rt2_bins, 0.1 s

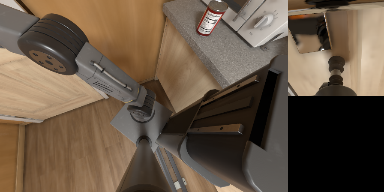R 726 123 1105, 87 -49 1, 49 87 -10, 40. Base. Camera -27 106 1247, 21 -30 -93, -81 -58 0

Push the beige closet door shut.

0 114 136 127 128 128 128 0 128 128 128
